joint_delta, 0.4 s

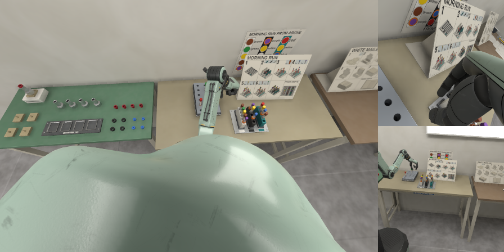R joints -14 22 102 -28 -97 40, 670 65 175, 0 0 -100, 81 -59 0, 13, tips 19 33 149, 21 79 150, 8 52 90, -13 48 79. Torso joints 745. Base. Camera 86 27 853, 39 19 -90, 44 -90 0

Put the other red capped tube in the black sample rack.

R389495497464469564501t500500500i500500500m500500500r500500500
